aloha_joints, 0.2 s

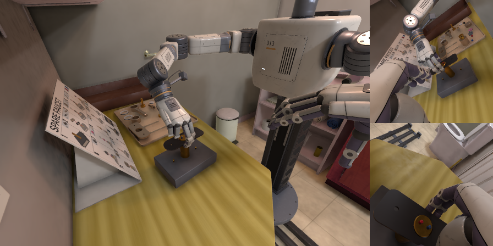R joints 91 21 -96 72 123 -60 -56, 584 12 975, 1 1 -100, -13 99 1, 49, tips 15 14 124, 24 78 125, 6 78 126, -10 43 56, -22 42 51. L joints 57 74 -36 99 128 -78 -51, 480 310 1117, 8 -30 -95, -24 92 -31, 96, tips 15 12 123, 21 -106 124, 4 -106 125, -13 -107 122, -28 -104 102. Torso joints 689. Base. Camera 781 407 1314, -40 -74 -54, -86 51 -6
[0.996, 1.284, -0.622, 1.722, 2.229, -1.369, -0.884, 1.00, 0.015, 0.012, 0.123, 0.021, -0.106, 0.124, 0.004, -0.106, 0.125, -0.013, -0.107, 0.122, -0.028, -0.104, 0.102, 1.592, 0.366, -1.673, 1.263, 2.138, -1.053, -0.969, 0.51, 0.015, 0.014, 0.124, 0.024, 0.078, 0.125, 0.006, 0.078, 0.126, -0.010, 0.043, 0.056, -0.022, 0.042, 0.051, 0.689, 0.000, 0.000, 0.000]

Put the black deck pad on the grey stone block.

[0.986, 1.286, -0.623, 1.723, 2.229, -1.362, -0.892, 1.00, 0.015, 0.012, 0.123, 0.021, -0.106, 0.124, 0.004, -0.106, 0.125, -0.013, -0.107, 0.122, -0.028, -0.104, 0.102, 1.555, 0.357, -1.689, 1.250, 2.124, -1.028, -0.987, 0.36, 0.016, 0.033, 0.121, 0.023, 0.069, 0.124, 0.006, 0.067, 0.123, -0.010, 0.043, 0.056, -0.022, 0.042, 0.051, 0.693, 0.000, 0.000, 0.000]
